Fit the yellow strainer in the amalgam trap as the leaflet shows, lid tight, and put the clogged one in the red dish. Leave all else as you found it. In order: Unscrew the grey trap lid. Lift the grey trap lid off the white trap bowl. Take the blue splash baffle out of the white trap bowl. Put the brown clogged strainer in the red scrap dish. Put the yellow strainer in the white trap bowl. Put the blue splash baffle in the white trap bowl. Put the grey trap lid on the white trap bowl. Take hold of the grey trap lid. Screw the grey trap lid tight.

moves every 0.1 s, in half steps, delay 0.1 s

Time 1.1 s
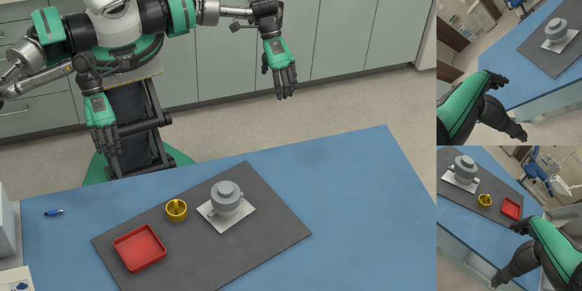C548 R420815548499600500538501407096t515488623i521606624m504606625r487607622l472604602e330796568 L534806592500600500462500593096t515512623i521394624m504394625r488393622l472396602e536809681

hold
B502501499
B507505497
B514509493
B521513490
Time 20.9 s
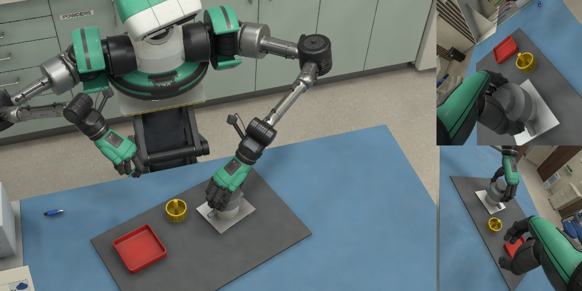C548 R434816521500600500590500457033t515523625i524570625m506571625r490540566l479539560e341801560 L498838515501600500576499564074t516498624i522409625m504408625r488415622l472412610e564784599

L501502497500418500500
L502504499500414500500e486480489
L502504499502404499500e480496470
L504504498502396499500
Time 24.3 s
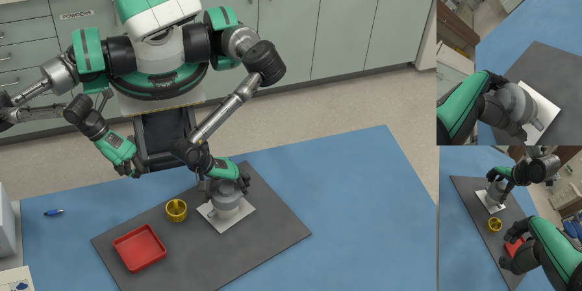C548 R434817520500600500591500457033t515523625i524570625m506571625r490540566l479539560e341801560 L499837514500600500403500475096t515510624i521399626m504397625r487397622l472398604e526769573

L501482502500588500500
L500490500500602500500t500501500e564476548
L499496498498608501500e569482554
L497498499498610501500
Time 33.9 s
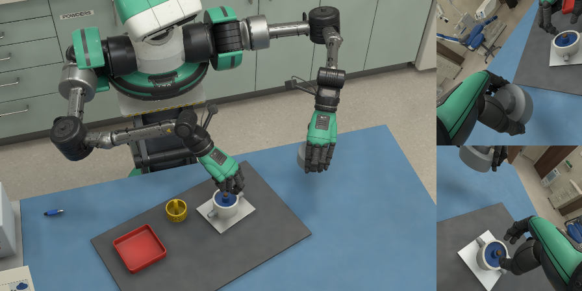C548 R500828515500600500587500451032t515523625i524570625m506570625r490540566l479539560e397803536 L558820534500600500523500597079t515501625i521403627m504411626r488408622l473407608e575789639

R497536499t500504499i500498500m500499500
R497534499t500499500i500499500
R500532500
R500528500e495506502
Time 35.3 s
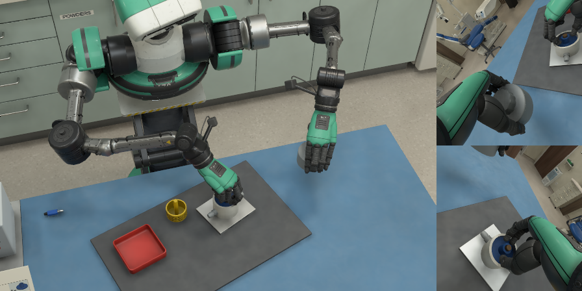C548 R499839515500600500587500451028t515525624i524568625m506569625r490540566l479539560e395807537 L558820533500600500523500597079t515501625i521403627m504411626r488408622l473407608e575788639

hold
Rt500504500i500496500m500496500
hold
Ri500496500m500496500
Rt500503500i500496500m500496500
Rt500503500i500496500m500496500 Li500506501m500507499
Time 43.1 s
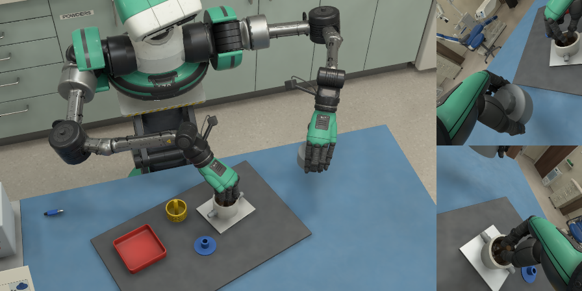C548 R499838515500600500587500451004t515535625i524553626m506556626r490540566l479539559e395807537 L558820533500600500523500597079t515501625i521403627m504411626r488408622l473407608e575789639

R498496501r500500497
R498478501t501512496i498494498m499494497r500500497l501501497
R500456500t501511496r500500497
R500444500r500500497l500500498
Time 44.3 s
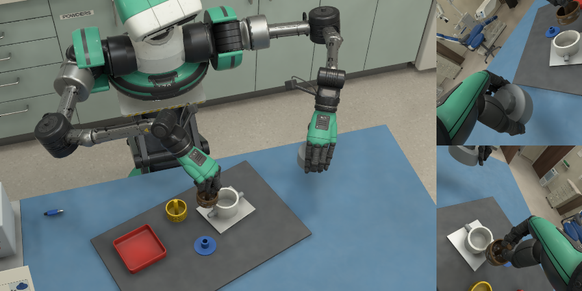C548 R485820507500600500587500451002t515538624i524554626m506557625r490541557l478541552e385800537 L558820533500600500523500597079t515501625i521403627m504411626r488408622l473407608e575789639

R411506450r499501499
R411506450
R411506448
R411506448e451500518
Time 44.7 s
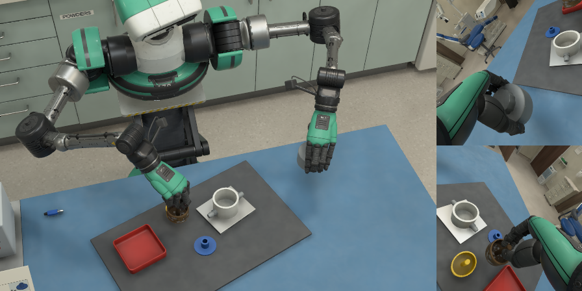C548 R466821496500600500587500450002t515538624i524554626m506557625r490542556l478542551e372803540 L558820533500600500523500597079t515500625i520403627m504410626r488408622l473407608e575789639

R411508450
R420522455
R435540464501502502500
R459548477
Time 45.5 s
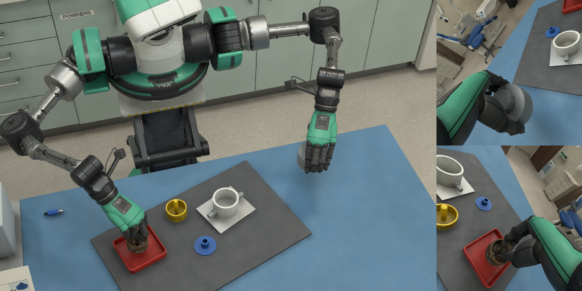C548 R441833481500600500586500449002t515538624i524554626m506557625r490542556l478542551e360808546 L558820533500600500523500597079t515500625i520403627m504410626r488408622l473407608e575789638

hold
R501516502
R502534504
R502536504
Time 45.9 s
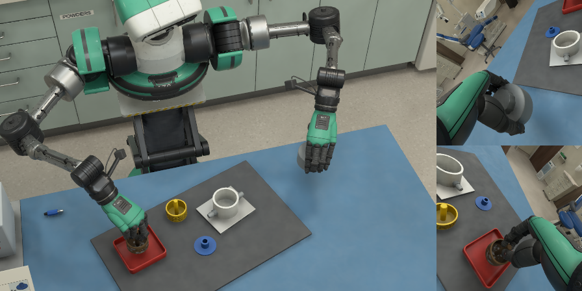C548 R442834482500600500586500449002t515538624i524554626m506557625r490542556l478542551e359808546 L558820533500600500523500597079t515500625i520403627m504410626r488408622l473407608e575789638

R501526502
R500514500 Lt500483501i500506501
R500504500
hold
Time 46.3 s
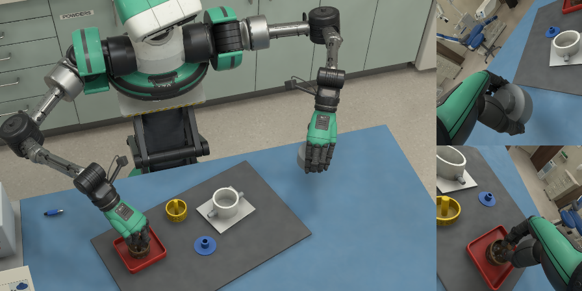C548 R442841482500600500586500449002t515538624i524554626m506557625r490542556l478542551e359811547 L558820533500600500523500597079t515500625i520402627m504410626r488408622l473407608e575789638

hold
Rt501510497r500501500
Rt500507498i499495498m500495498
Rt500503499i500498499m500498499r500500499
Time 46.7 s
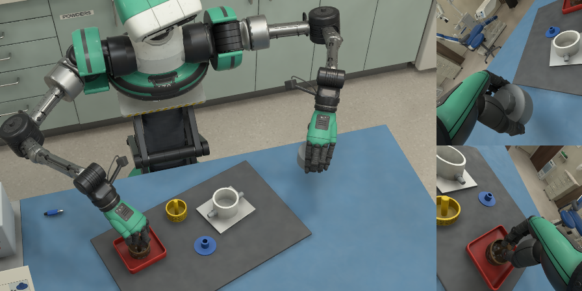C548 R442841482500600500586500449003t515538624i524554626m506557625r490543556l478542551e359811547 L558820533500600500523500597079t515501625i521403627m504411626r488408622l473407608e575789638

Rt500500499i500501500m500501500r500499500
Rt500499500i500502500m500502500
Rt500499500i500502500m500502500
Rt500498500i500503500m500502500 Lt501481501
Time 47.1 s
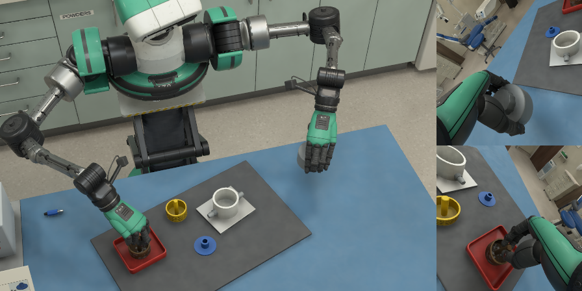C548 R442841482500600500586500449006t515536624i524556626m506559625r490542556l478542551e359811547 L558820533500600500523500597079t515501625i521403627m504411626r488408622l473407608e575789638

Rt500495500i499507500m500505500r500500501l500499501
Rt500491500i500511500m500509500r500498503l500500503
Ri500508500m500506500r500499505l500499503
Rl501497504
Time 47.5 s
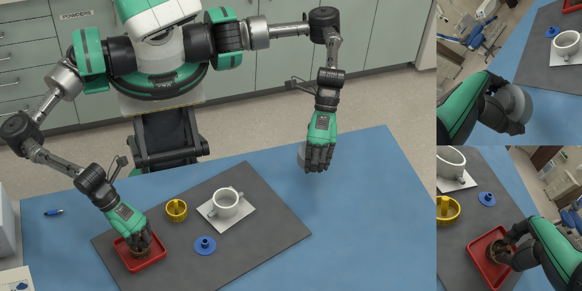C548 R442841482500600500586500449021t515529624i524565626m506566625r490540558l478541553e359811547 L558820533500600500523500597079t515501625i521403627m504411626r488408622l473407608e575789638

Rr500500503l501498504
Rr500500502l500500502
R501496502r500500502l501500502
R501478502r500500502
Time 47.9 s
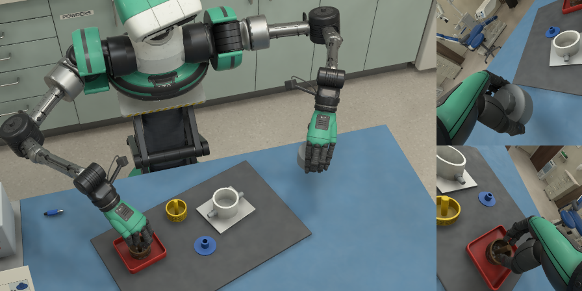C548 R442841482500600500586500449025t515527624i524567626m506567625r490540563l478539557e359811547 L558820533500600500523500597079t515501625i521403627m504411626r488408622l473407608e575789638

R502454504r500500502l500500502
R508434512r500500502e504472494
R520430528r500500502l500500501e506468493
R537450551
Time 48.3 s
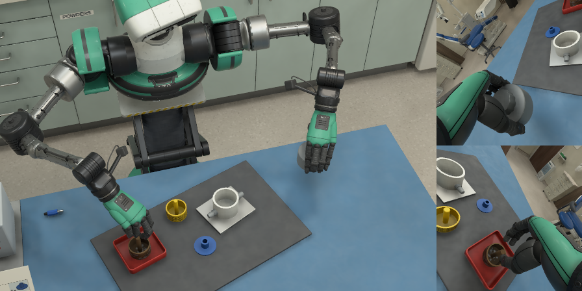C548 R443830484500600500586500449025t515527624i524567626m506567625r490540565l478539559e359807546 L558820533500600500523500597079t515501625i521403627m504411626r488408622l473407608e575789638

R552480571500502500500
R560496578
R560500578
R557502577
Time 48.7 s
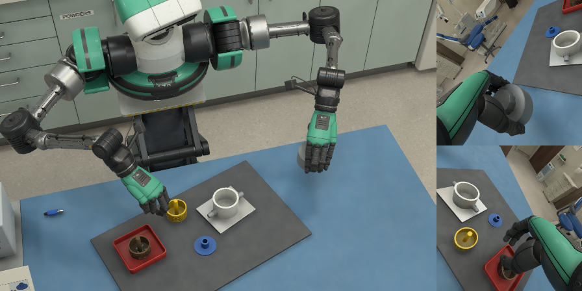C548 R454826499500600500586500448025t515527624i524567626m506567625r490540566l479539560e361805545 L558820533500600500523500597079t515501625i521403627m504411626r488408622l473407608e575789639

R552504571502502499500
R536516550
R521526526
R507522510
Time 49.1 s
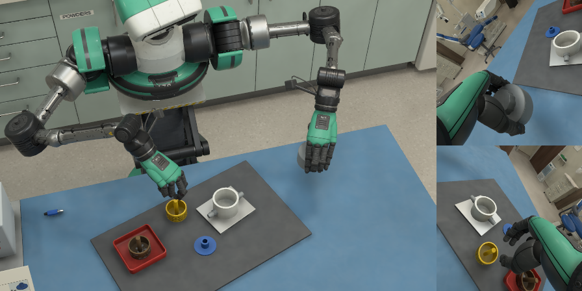C548 R464828511500600500585500447025t515527624i524567626m506567625r490540566l479539560e364806543 L558820534500600500523500597079t515501625i521403627m504411626r488408622l473407608e575789639

hold
hold
hold
R503516501i500499500
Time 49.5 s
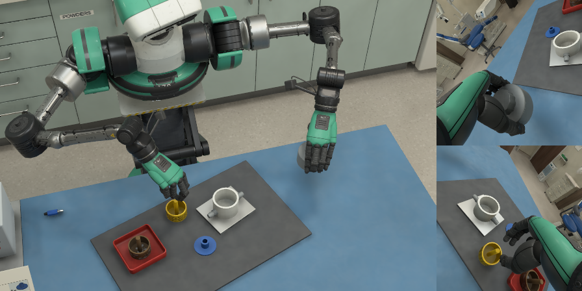C548 R464830512500600500585500448025t515527624i524567626m506567625r490540566l479539560e364807543 L558820533500600500523500597079t515501625i521403627m504411626r488408622l473407608e575789639

R505534502t501505499i500497499m500498499r500500499e493506503
R503538501t500502500i500498500m500498500r500499500e494508505
R500534500t501503500i500498500m500498500r500500499
R500532500t501506498i499496499m500497499r500501498l500501498
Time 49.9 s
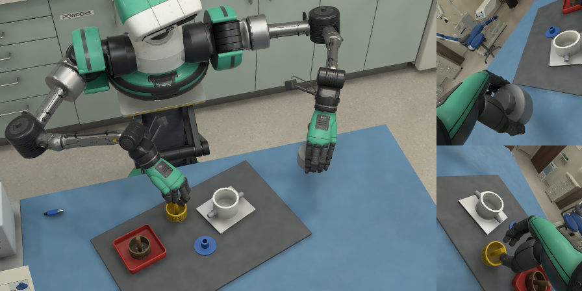C548 R465837512500600500585500448021t515529624i524565625m506565625r490540566l479539559e364809544 L558820533500600500523500597079t515501625i521403627m504411626r488408622l473407608e575789639

R500530500t500499500i500501500m501500500r500500501l501500500
R500518500m500501501r500500501l500500501
hold
hold
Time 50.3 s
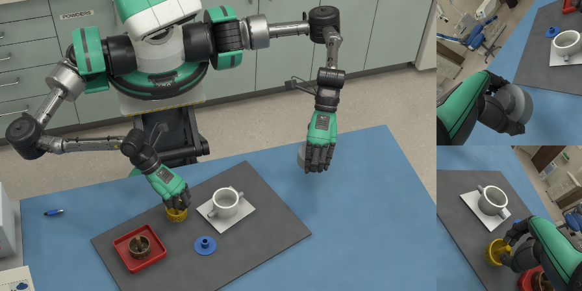C548 R465842512500600501585500448021t515529624i524565625m506565625r490540566l479539560e363811545 L558820533500600500523500597079t515501625i521403627m504411626r488408622l473407608e575788639

hold
Rt500504500i500495500m500494499
hold
Rt500504500i500495500m500495500
Rt500503500i500495500m500496500
Rt500503500i500495500m500496500
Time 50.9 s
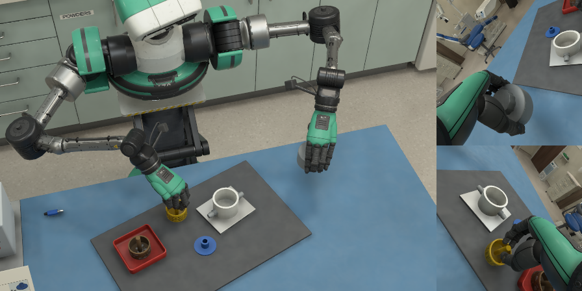C548 R465842512500600500585500448013t515533624i524561625m506560625r490540566l478539560e363811545 L558820533500600500523500597079t515501625i521403627m504411626r488408622l473407608e575788639

Rt500503500i500494500m500495500
Rt500504500i500494500m500496500 Li501506501m500507499
Rt500499500i500494500m500495500
Rt500503499i499498499m500499499
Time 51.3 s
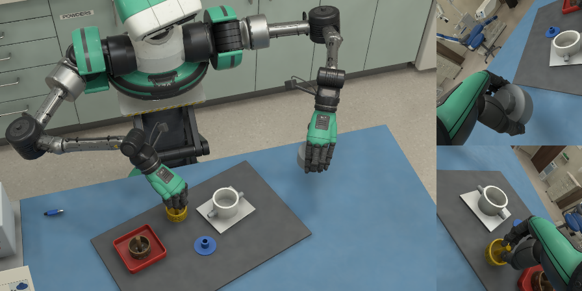C548 R465842512500600500585500448005t515535624i524555626m506555626r490540566l478539560e363811545 L558820533500600500523500597079t515501625i521403627m504411626r488408622l473407608e575788639

Rt501508498i499497498m500498498r500500498l501500498
Rt501512497i499497498m500497498r500500497
Rt501509497i500500498m500498498r500500497l501500497
R498486501r500500497
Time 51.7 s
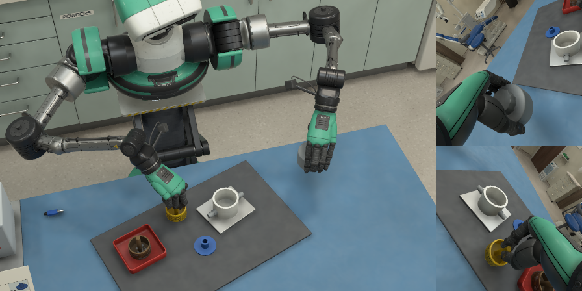C548 R465842512500600500585500448003t515535624i524552626m506554625r490540564l479539558e363811545 L558820533500600500523500597079t515501625i522403627m504411626r488408622l473407608e575788639

R498464501i499498498r500500497l501500497
R503438501t501506498i498496498m500496498r500500497 Lt502481502i499505501
R508418503
R526418504r500501497l500500498
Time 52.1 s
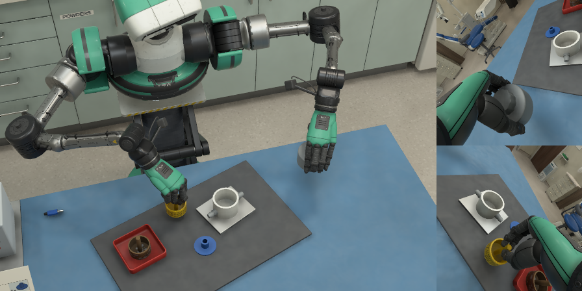C548 R465835512500600500585500448003t516537623i524555626m506555625r490540560l479539555e364809544 L558820533500600500523500597079t515501625i522403627m503411626r488408622l473407608e575788639

R558438507500498500500
R582462507500496500500m500496499l500501498e577472472
R596484507r499501498
R600496507500498500500t500507498i499495498l500501499
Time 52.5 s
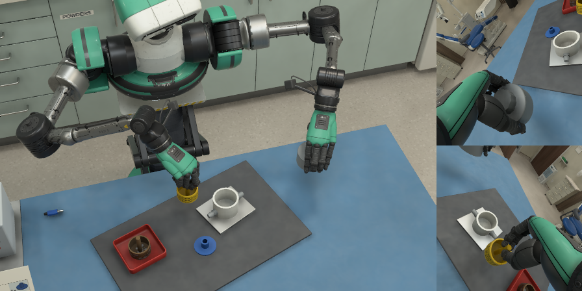C548 R476821513500600500586500449003t516536624i523554625m506555625r490541558l479540553e376802539 L558820533500600500523500597079t516501625i522403627m503410626r488408622l473407608e575789639

R598498508499498498500t500509498m499495498r500501499l500501499 Lt499482501i499506501
R578506508499498498500t500509497i499494498r500502499l500501499
R551518505
R526520504t500509497m500495498
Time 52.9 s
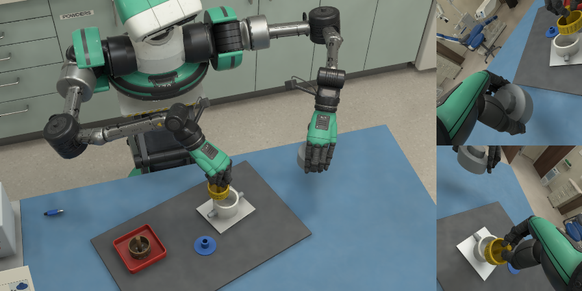C548 R496821515499600501587501450003t516537624i524554625m506554625r490542556l478541551e395800536 L558820533500600500523500597079t516501625i521403627m503410626r488408622l473407608e575789638

R507512501
hold
hold
hold
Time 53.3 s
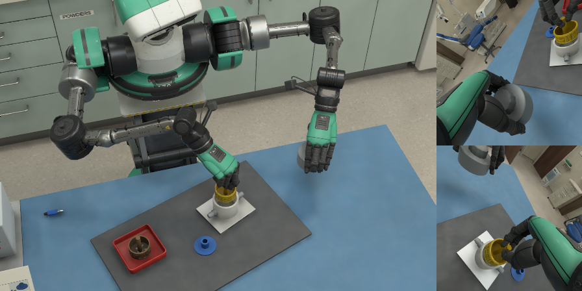C548 R499824515500600500587500450002t515537624i524554625m506554625r490543556l478541551e397801536 L558820533500600500523500597079t516501625i521403627m503411626r488408622l473407608e575789638

R501504502493500499500
R499508503486500498500
R497514503488500499500
R496518502493500499500
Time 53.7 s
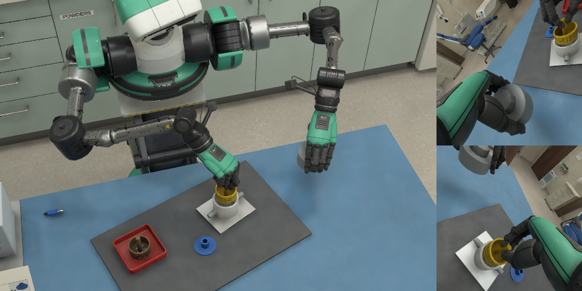C548 R499825515501600495587497450002t515537624i524554625m506554625r490543556l478541551e396802536 L558820533500600500523500597079t516501625i521403627m503411626r488408622l473407608e575789639

R500526500
R500532500e494508501
R500538500
R500540500
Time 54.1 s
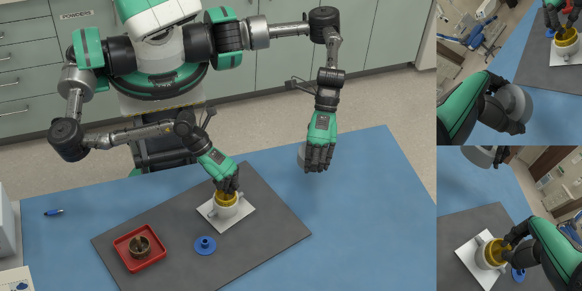C548 R499831515501600492587495451002t515537624i524554625m506554625r490543556l478541551e394804536 L558820533500600500523500597079t516501625i521403627m503411626r488408622l473407608e575789639

R498534501
R498524501
R500514500
R500504500
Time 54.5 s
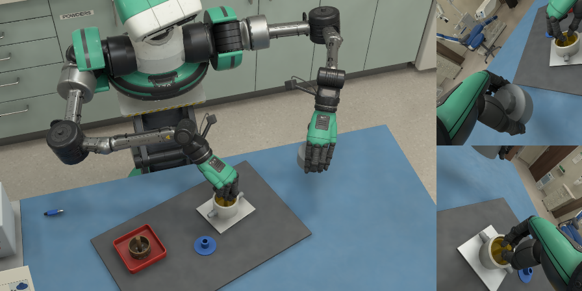C548 R499838515501600492587495451002t515537624i524554625m506554625r490543556l478541551e393807537 L558820533500600500523500597079t516501625i521403627m503411626r488408622l473407608e575789639

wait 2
Rt500504499i499497499m500497499
Rt501500500i500499500m500499500
Rt500499500i500501500m500501500 Lt499482501i499506501m501507499
Rt500499500i500502500m500502500
Rt500498500i500502500m500503500
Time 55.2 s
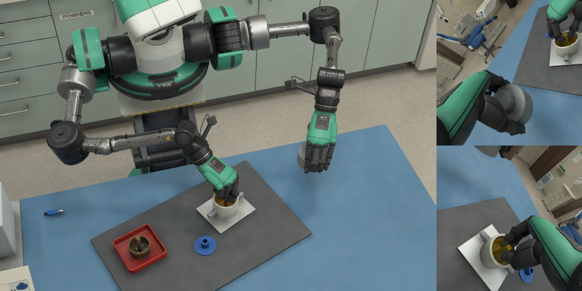C548 R499838515501600492587495451005t516535624i524555626m506555625r490543556l478541551e393808537 L558820533500600500523500597079t515501625i521403627m504411626r488408622l473407608e575789639

Rt500497500i500503500m500503500
Rt500491500i500512500m500510500r500498504l500500502
Rm500511500r500499503l500499503
Rr500498506l501498506
